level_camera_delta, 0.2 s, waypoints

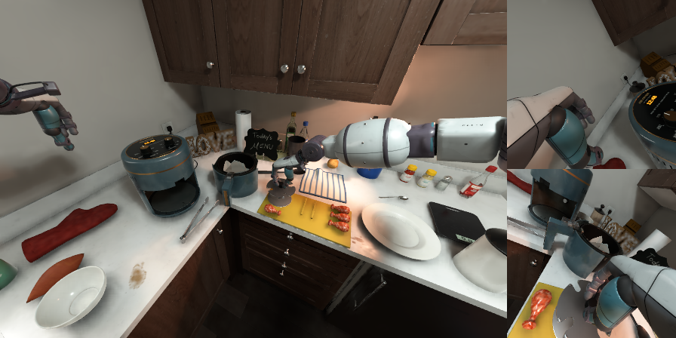R 131 525 610, 0 100 -1, -74 0 67, 14, tips 22 39 153, 34 71 154, 8 77 154. L -549 217 460, -13 97 21, 51 25 -82, 49, tips 22 -23 153, 30 -93 154, 6 -93 154. Base. Head 0 36. Camera 1547, 0 59 81, 100 0 0

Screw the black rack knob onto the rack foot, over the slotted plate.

R500503501500523500486t503526491i498489496m500487495 L500499501500500500499t500500500i500500500m500500500 B500500500
